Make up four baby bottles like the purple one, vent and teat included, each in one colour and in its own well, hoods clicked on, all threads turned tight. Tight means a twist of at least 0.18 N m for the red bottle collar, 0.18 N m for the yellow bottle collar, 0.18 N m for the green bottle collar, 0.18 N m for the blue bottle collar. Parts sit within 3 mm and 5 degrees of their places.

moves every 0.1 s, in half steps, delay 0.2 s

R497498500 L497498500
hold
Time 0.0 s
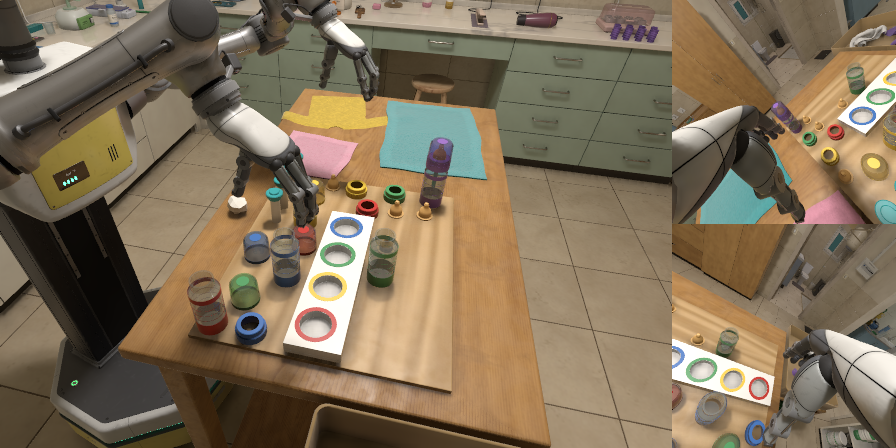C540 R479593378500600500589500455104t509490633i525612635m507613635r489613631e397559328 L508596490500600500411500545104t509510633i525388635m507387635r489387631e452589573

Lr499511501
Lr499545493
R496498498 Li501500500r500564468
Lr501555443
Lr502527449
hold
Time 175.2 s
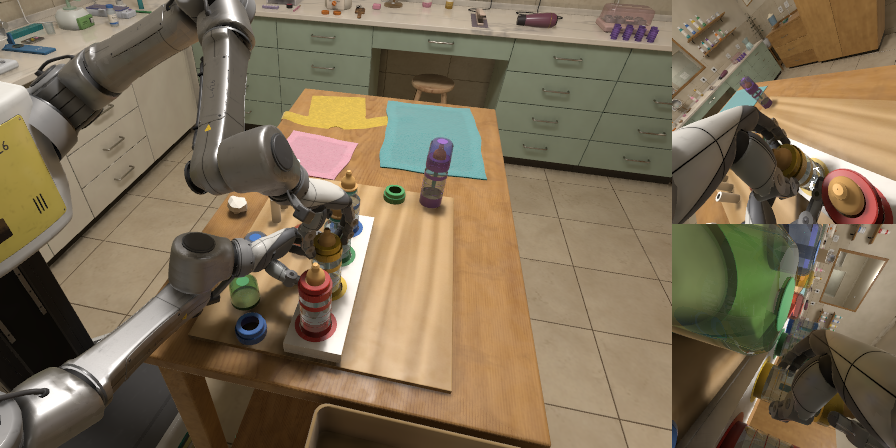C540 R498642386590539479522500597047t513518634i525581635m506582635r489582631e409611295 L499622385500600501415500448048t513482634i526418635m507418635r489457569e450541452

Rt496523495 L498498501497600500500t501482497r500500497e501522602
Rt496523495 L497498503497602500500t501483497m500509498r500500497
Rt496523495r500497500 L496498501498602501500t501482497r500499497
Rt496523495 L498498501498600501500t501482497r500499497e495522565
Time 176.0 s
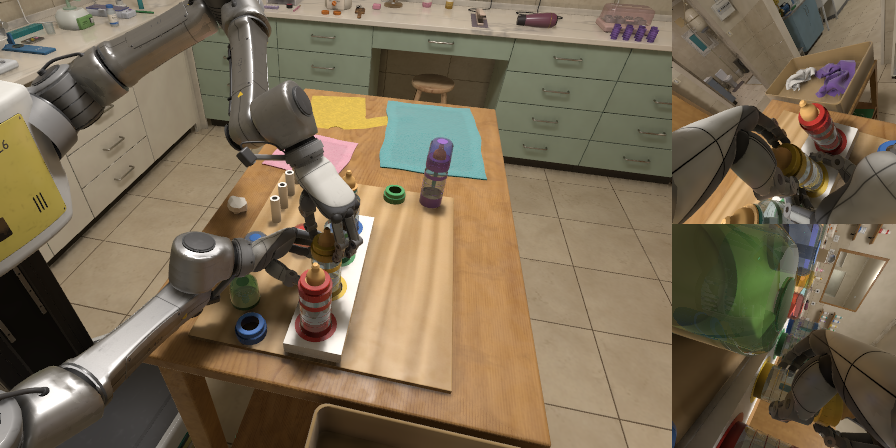C540 R498642386590539479522500597047t513518634i525581635m506582635r489582631e409611295 L499622386500600501437500578047t513481634i526418636m507418635r489456562e449547484

Rt496523495 L499498498500580500500t501483497e538596507
Rt496523495 L498498501500590503500t501482497
Rt496523495 L498498501500598503500t501482497
Rt496523495 L496498498500602503500t500483497
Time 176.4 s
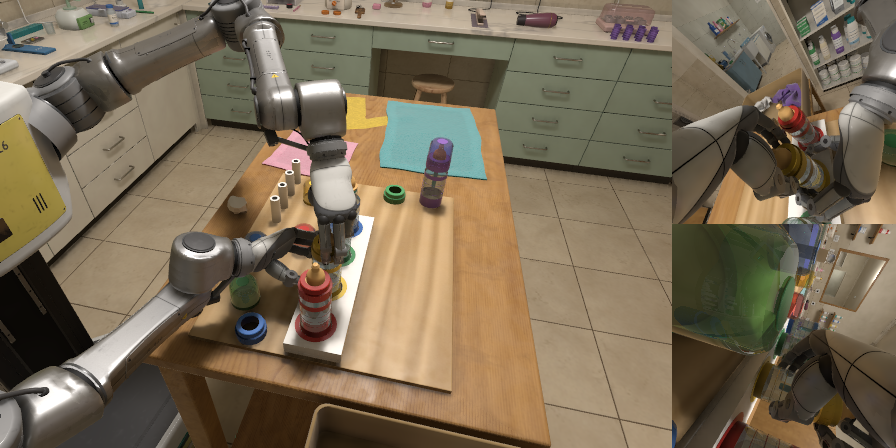C540 R498642386590539479522500597047t513518634i525581635m506582636r489582631e409611295 L499622386501600501493499600047t513481634i526418636m507418635r489454561e454562485

Rt496523495 L497498497500602503500t500483497i499510498
Rt496523495 L497498497500602503500t500483497
Rt496523495 L496498498501592502500t500483497e520526385
Rt496523495i500487498 L494498500503556503500t500483497
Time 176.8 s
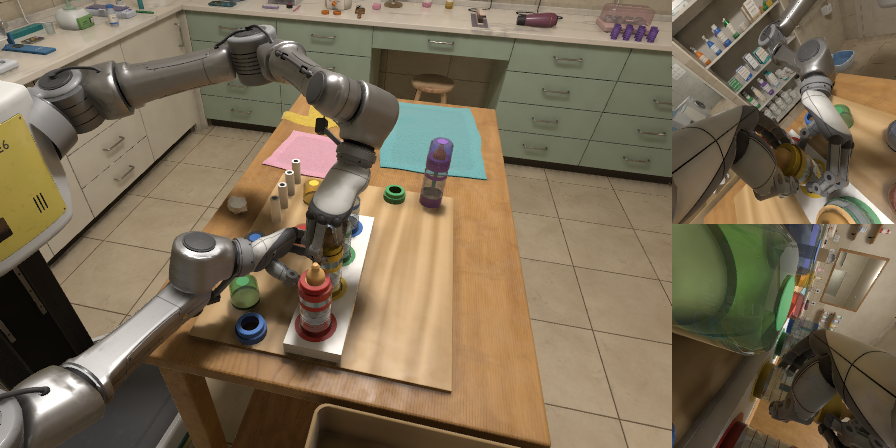C540 R498642386590539479522500597047t513518634i525581635m506582636r489582631e409611295 L500622386501600499563500578047t513481634i526418635m507418635r489454561e461574469

Rt496523495 Lt500483497
Rt496523495r500497500 Lt500483497
Rt496523495 L496498501500500500500t500483497
Rt496523495 Lt500483497
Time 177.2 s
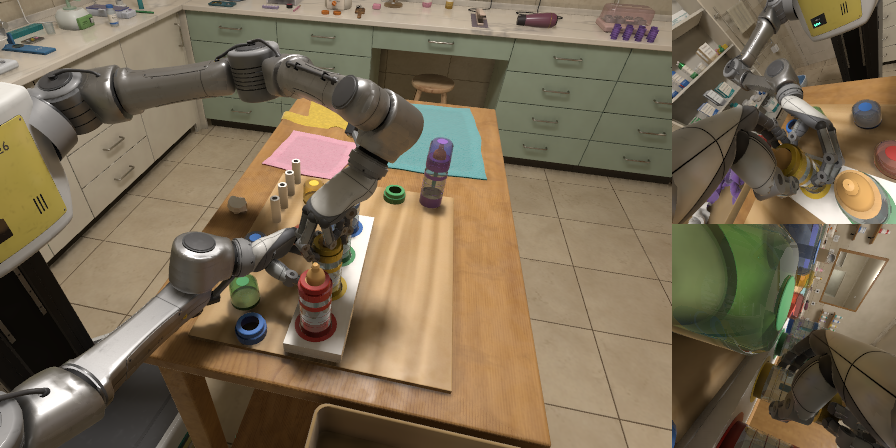C540 R498642386590539479522500597047t513518634i526581635m506582635r489582631e409611295 L499623386500600500580500560047t513481634i526418635m507418635r489454561e462575460

Rt496523495r500496499 Lt500483497
Rt496523495 Lt500483497
Rt496523495 Lt500483497
Rt496523495 L496498498t500483497
Rt496523495 Lt500483497
Rt496523495 Lt500482497i499509499
Rt496523495 L496496498t500482497
Rt496523495 Lt500482497
Rt496523495 Lt500483497
Rt496523495 Lt500492499i500504499m500504499
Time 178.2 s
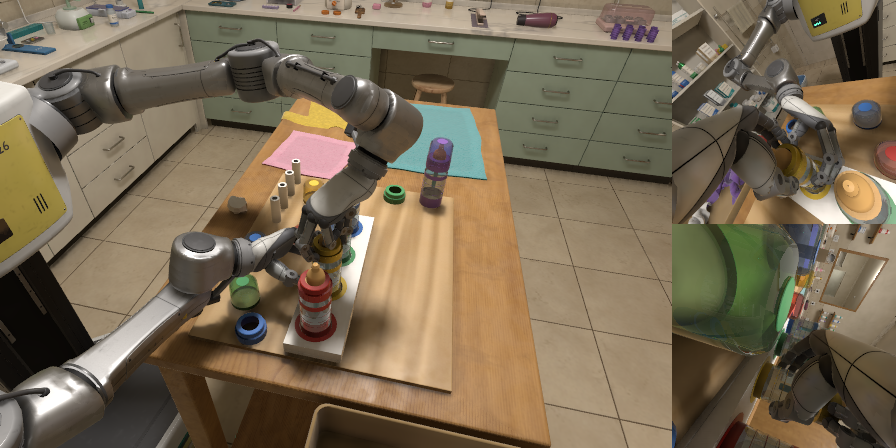C540 R498642386590539480522500597047t513518634i526581636m506581635r489582631e409611295 L499623386500600500580500560047t513481634i526418636m507418635r489454561e462575460

Rt496523495 L496498498500498500500t500501500i500499500m500500501
Rt496523495 Lm500499500
Rt496523495 Li500499500m500499500
Rt496523495i498487497 Lt500500499i500499500m500499499
Rt496523495 Lt500501500i500498500m500498500
Rt496523495 Lt499504500i500496500m500496500
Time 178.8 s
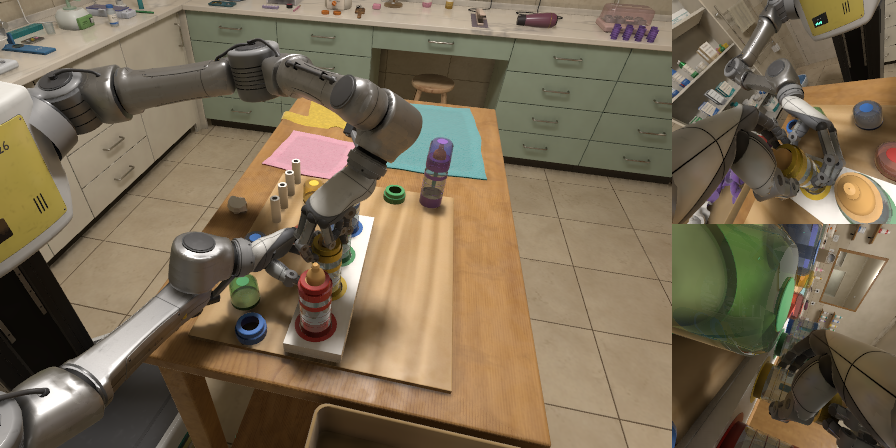C540 R498642386590539480522500597047t513518634i525581635m506581635r489581631e409611295 L499623385500600500579500561051t513484634i526416635m507416635r489454561e462575461

Rt496523495 L497498500500498500500
Rt496523495m500493498r500497500 L497498500502470499500t500502500r500501503
Rt496523495 L497498500502426499500r500501506e489486576
Rt496523495 L497496503499398498500t500499500
Rt496523495 L497496503497388500500r500501506e470456597
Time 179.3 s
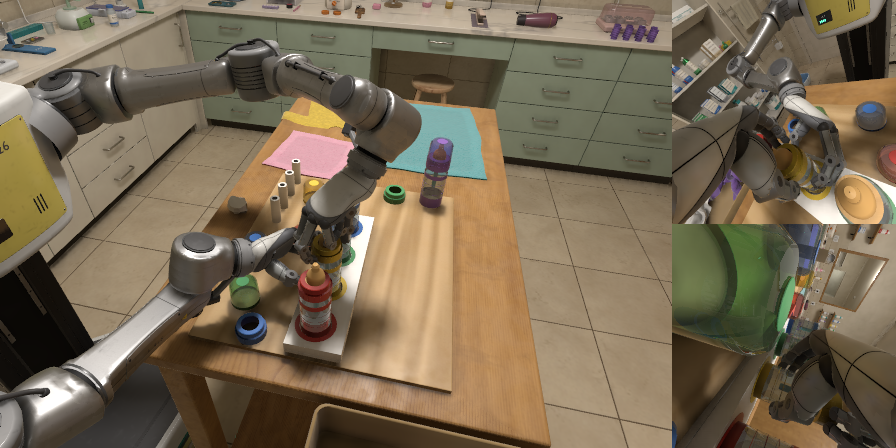C540 R498642386590539480522500597047t513518634i525581635m506581635r489582631e409611295 L499623385501600501569499573058t512487634i526413635m507413635r489454562e461573468

Rt496523495r500496499 L497498500497392500500r500501505
Rt496524495i499488498 L496498498499402498500r500502504e467436547
Rt496524495 L495498497499408498500e467426523
Rt496524495 L495496497497412497500
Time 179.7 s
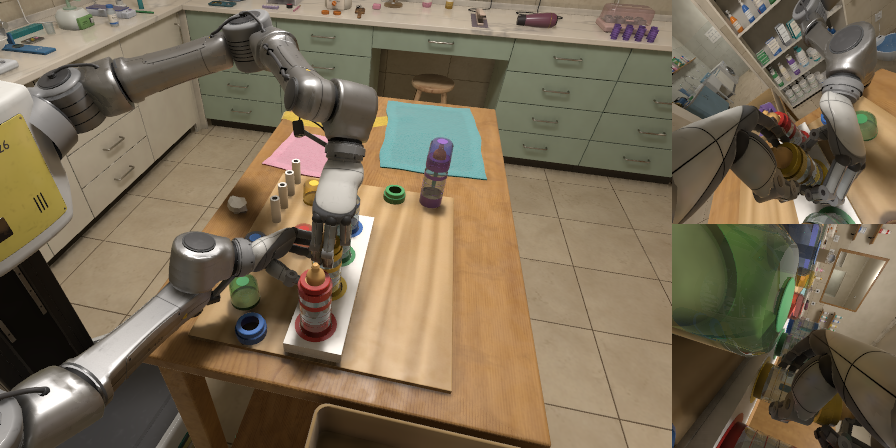C540 R498642386590539479522500597047t513518634i525580635m506581635r489581631e408611295 L499623386500600502497498600058t513486634i526413635m507413635r489456570e454562485

Rt496523495 L493496498496416498500e481450493
Rt496523495r500497500 L494498500497414497500
Rt496523495 L496500498499404498500
Rt496523495 L497500497499396498500e511484443
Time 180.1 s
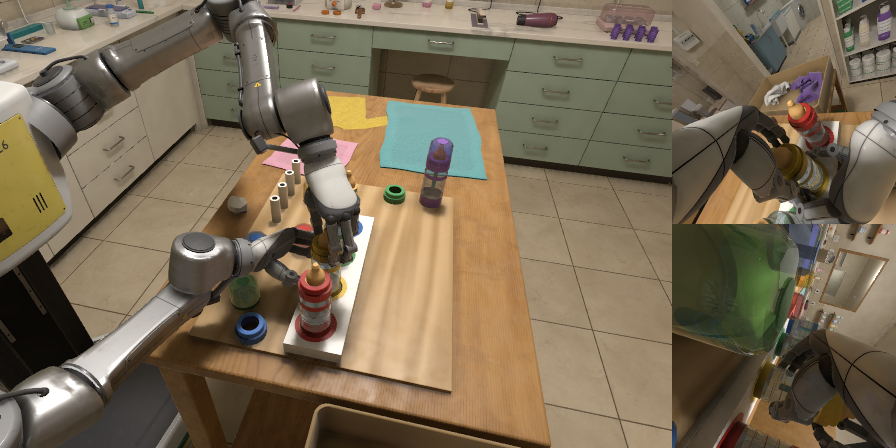C540 R498642386590539480522500597047t513518634i525581635m506581635r489581631e409611295 L499622386499600500437499578058t513486634i526413635m507413635r489457571e449550485

Rt496523495r500496499 L497498497500390497500
Rt496523495 L497496497502388499500
Rt496523495 L497496497502388499500e509480384
Rt496523495 L497498497503388500500
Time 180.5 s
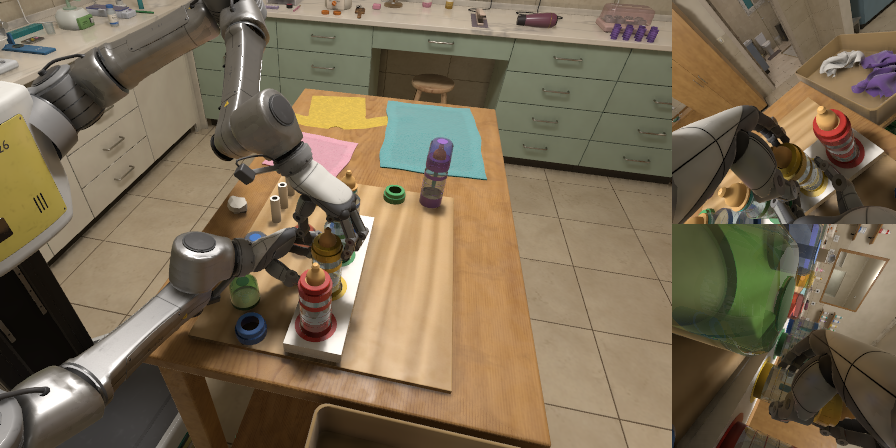C540 R498642386590539479522500597047t513518634i525581635m506581635r489581631e409611295 L499623386500600499401500512058t513486634i526413635m507413635r489457571e452547471

Rt496523495 L496496498503386500500
Rt496523495 L496498498503386500500e500508381
Rt496523495 L496498498503388500500
Rt496523495 L493498498504406502500e492514402
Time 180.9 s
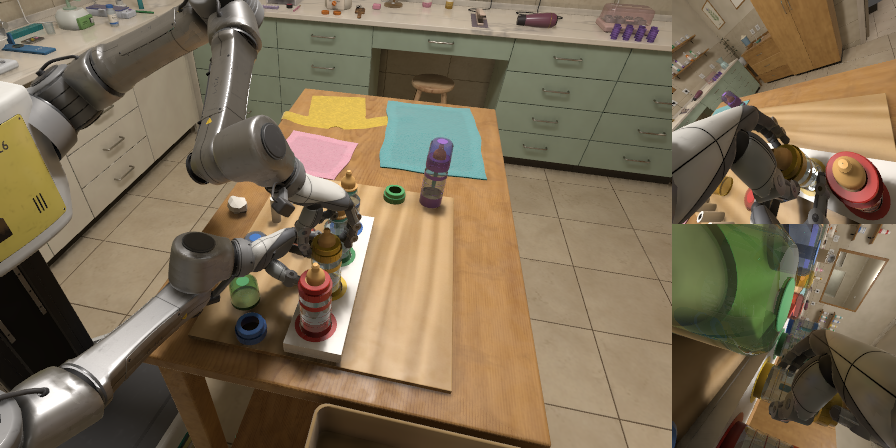C540 R498642386590539480522500597047t513518634i525581635m506581635r489581631e409611295 L499623386500600498432499427058t513486634i526413635m507413635r489457571e452545448

Rt496523495 L494498500504448502500
Rt496523495 L494496500
Rt496523495 Lr500500501
Rt496523495 L497500503500500500500
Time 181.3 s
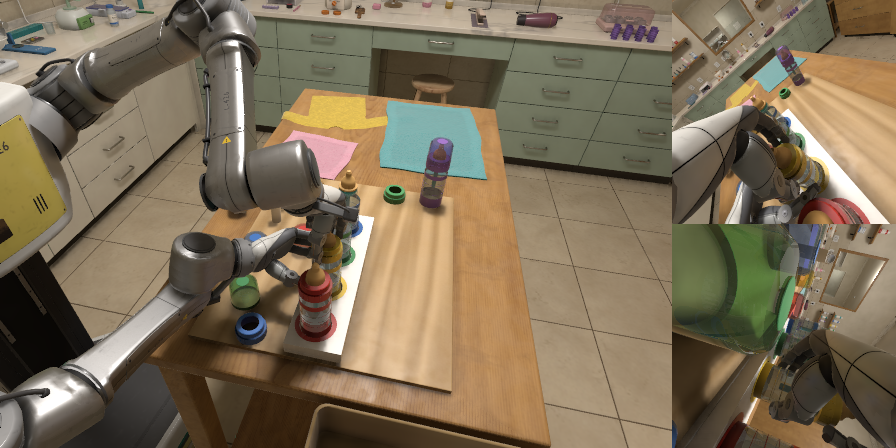C540 R498642386590539480522500597047t513518634i525581635m506581635r489581631e409611295 L499622385500600500469500405058t513486634i526413635m507413635r489457571e451546436

Rt496523495
Rt496523495 L497498500
Rt496523495 Lt500497500i500503500m500503500
Rt496523495 L497498500500502500500t501495500i500505500m500505500
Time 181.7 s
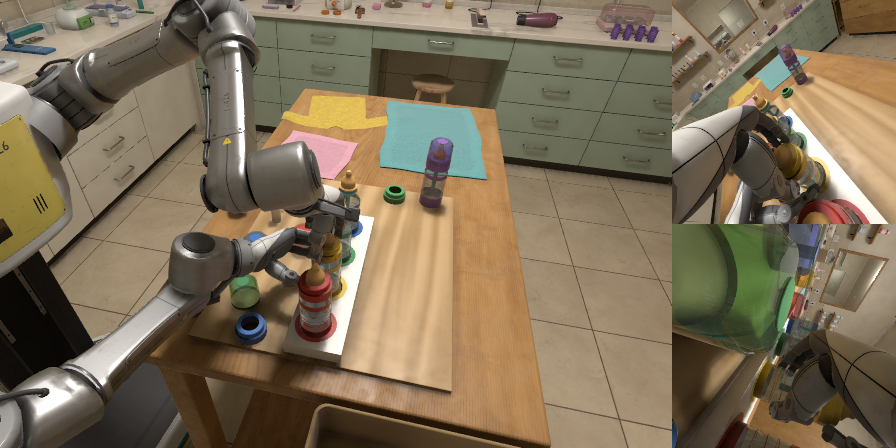C540 R498642386590539480522500597047t513518634i525581635m506581635r489581631e409611295 L499623385500600500469500405058t513486634i526413635m507413635r489457572e451546436

Rt496523495 Lm500505500
Rt496523495 L498498501500502500500t501496500i500505500m500505500
Rt496523495 L498498501500518500500t500501500i500501500m500501500
Rt496523495 L497498500500560500500t500494499i499503499m500502499r500500499
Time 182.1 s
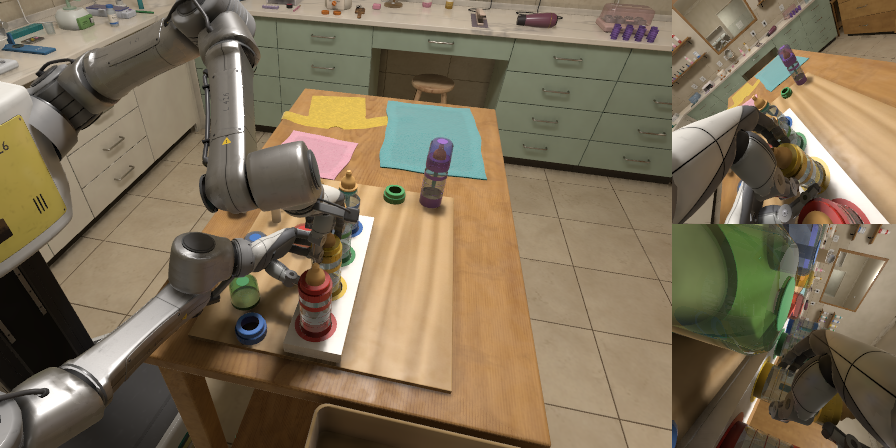C540 R498642386590539480522500597047t513518634i525581635m506581635r489581631e409611295 L499622385500600500468500405050t513483634i526417636m507417635r489457572e451546436

Rt496523495 L497498500500594500500t501487498i499505499m500505498r500500497e503484571
Rt496523495i499487497 L498498501500608500500t501481497i499508499m500507498
Rt496523495 L498498501499612498500t501483497r500500497e504498602
Rt496523495 L497498500497612500500t501482497i499509499m500508498r500500497
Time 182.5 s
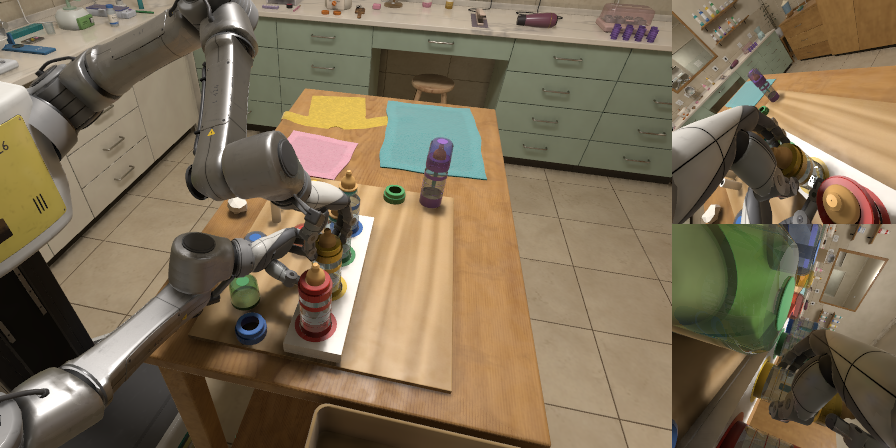C540 R498642386590539480522500597047t513518634i525581635m506581635r489581631e409611295 L499623385500600501421500439048t513481634i526418635m507418635r489457569e451543450

Rt496523495 L496498501498612501500t501483497r500500497e500520611
Rt496523495r500497500 L497498500497612500500t501483497r500500497
Rt496523495 L497498500497610500500t501483497r500499497e493528593
Rt496523495 L497498500497608500500t501483498r500499497
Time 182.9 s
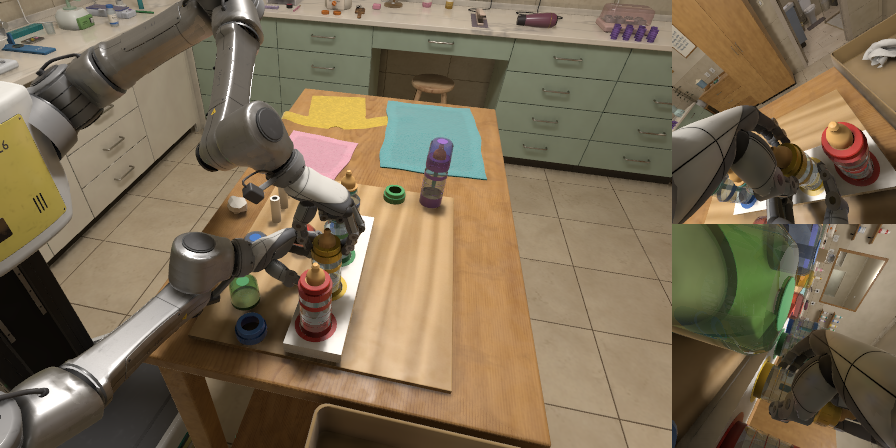C540 R498642386590539480522500597047t513518634i525581635m506581635r489581631e408611295 L499623385500600501404500527047t513481634i526418635m507418635r489457565e451545473

Rt496524495 L497498500497604500500t500483498r500499497
Rt496524495r500496499 L499498498498592501500t500483497r500499497
Rt496524495 L502500499498580501500t500483497
Rt496524495 L500498497500578500500t500483497r500499498e523560509
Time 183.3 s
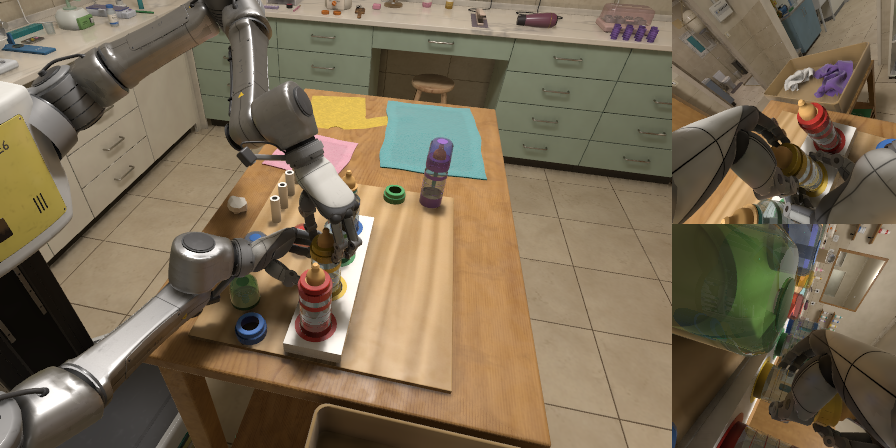C540 R498642386590539479522500597047t513518634i525580635m506581635r489581631e409611295 L499623386500600501439499579047t513481634i526418635m507418635r489455562e449549484

Rt496523495 L499498498499584498500t500483497r500498499e539602506
Rt496523495r500497500 L498500501498592501500t500483497
Rt496524495 L497498500498600501500t500483497
Rt496524495i499488498 L495498497500608500500t500483497
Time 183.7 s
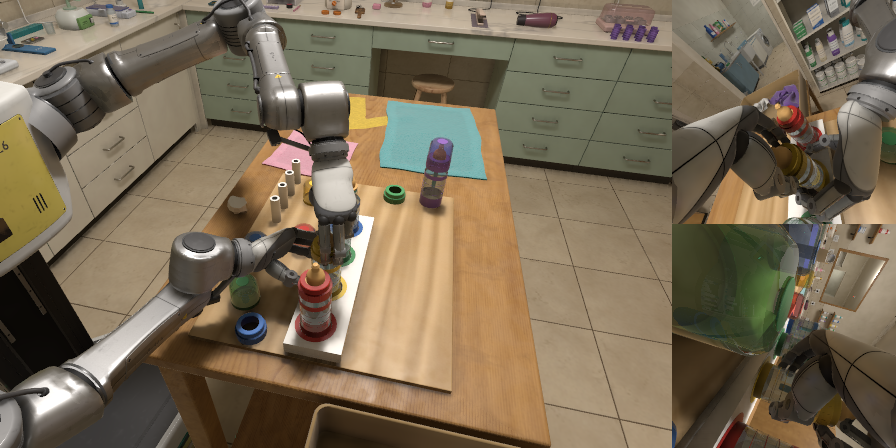C540 R498642386590539479522500597047t513518634i525580635m506581635r489581631e409611295 L499623386501600501496499600047t513481634i526418635m507418635r489453560e455564485

Rt496524495 L495498497501612502500t500483497
Rt496523495r500496499 L496498498501606502500t500483497
Rt496523495 L496498498501570502500t500483497
Rt496523495 L494498500503528503500t500483497
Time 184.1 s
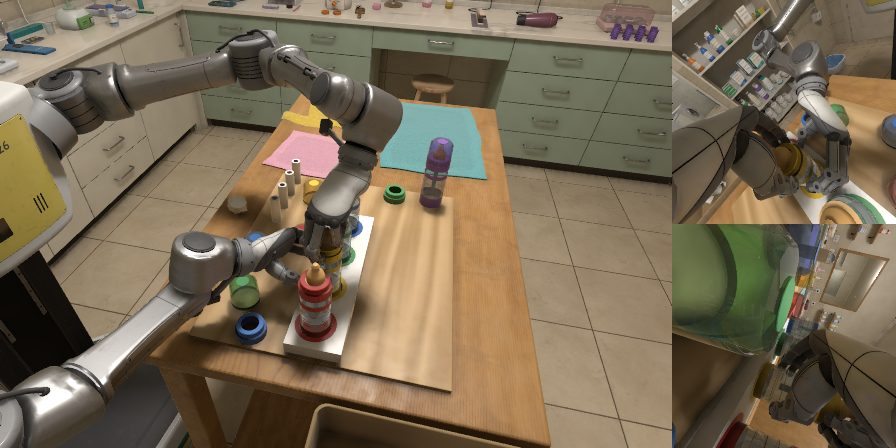C540 R498642386590539479522500597047t513518634i525581635m506581635r489581632e409611295 L499623385501600499568500573047t513481634i526418635m507418635r489453560e462575467

Rt496523495 Lt500483497
Rt496523495 Lt500483497
Rt496523495 L496498498t500486498i500508499m500507499
Rt496523495 Lt500495500i500503500m500503500
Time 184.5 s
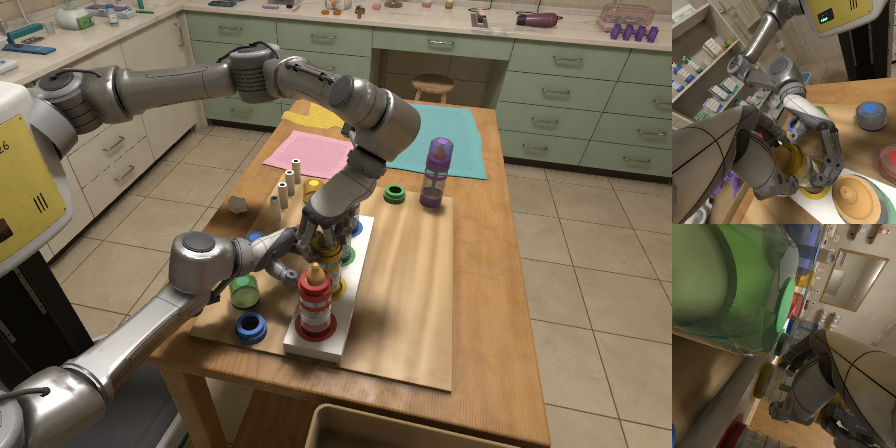C540 R498642386590539479522500597047t513518634i525581635m506581635r489581631e409611295 L499623386500600500577500564047t513481634i526418635m507418635r489453560e462577462

Rt496523495 L496498498500498500500t500501500i500499500m500499500
Rt496523495 L497498500
Rt496523495 Li500499500
Rt496523495 Lt500500499i500499500m500499500
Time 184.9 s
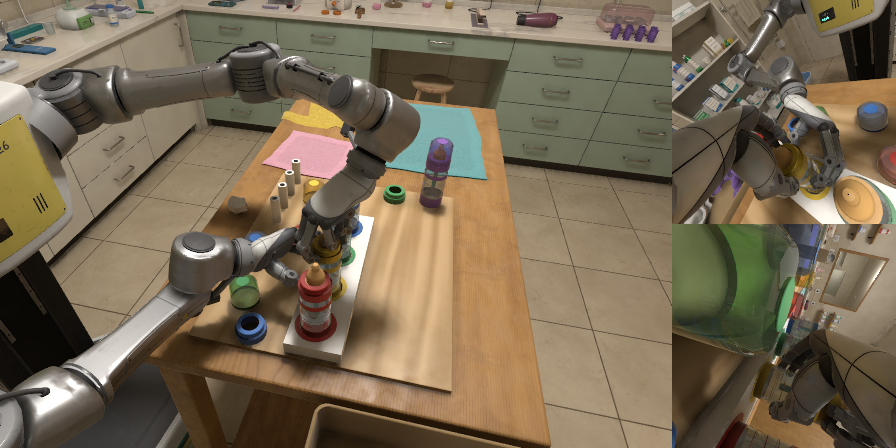C540 R498642386590539479522500597047t513518634i525581635m506581635r489581631e409611295 L499623385500600500576500565050t513483634i526417636m507417635r489453560e462576462

Rt496523495 Lt500502500i500497500m500497500
Rt496523495 Lt499504500i500496500m500496500
Rt496523495 L497498500500494500500e497494500
Rt496523495 L497498500500458500500t500502500r500502504e494488539
Rt496523495 L497496500500416497500r500503507
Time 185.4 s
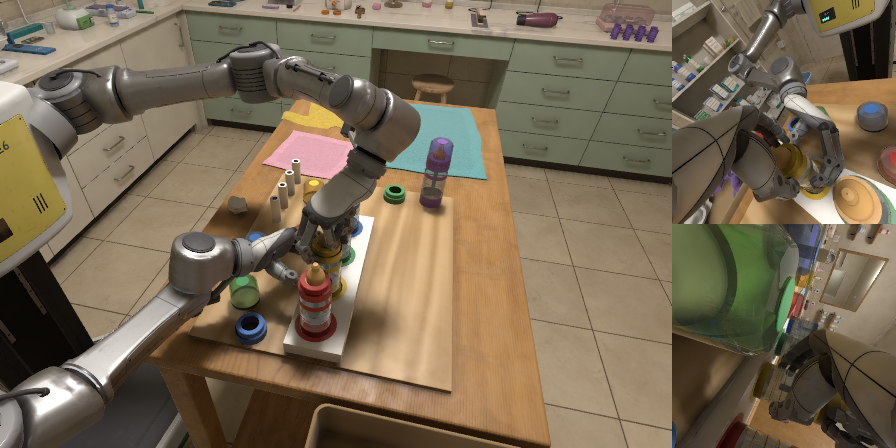C540 R498642386590539480522500597047t513518634i525581635m506581635r489581631e409611295 L499623385500600500575500566057t513486634i526413636m507413635r489453560e462576463

Rt496523495 L497498503499394498500r500503507e474468602
Rt496523495 L496496501497390500500r500501506
Rt496523495 L496498498497396500500r500500504
Rt496523496 L496498498499404498500r500500503e468432536
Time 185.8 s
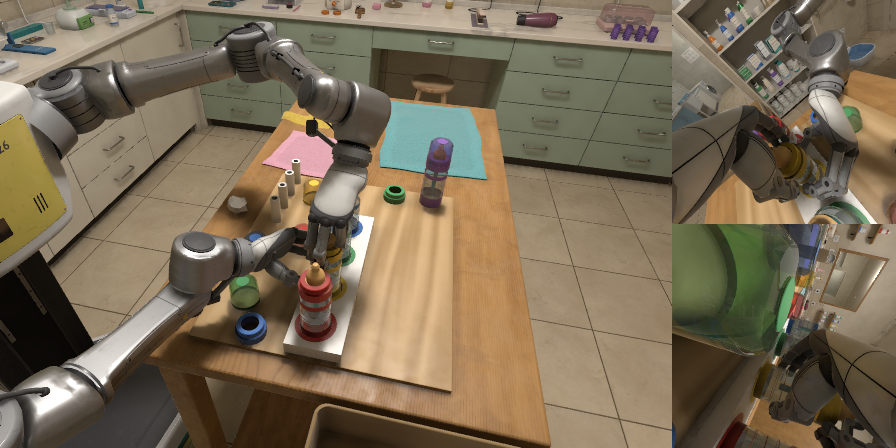C540 R498642386590539479522500597047t513518634i525581635m506581635r489581631e409611295 L499623386500600501515499599058t513486634i526412636m507412635r489456568e457568481

Rt496523496 L496498498499412498500
Rt496523495 L495496497497414497500r500500501
Rt496523495 L495496497497414497500e488462489
Rt496523495 L496498498499406498500
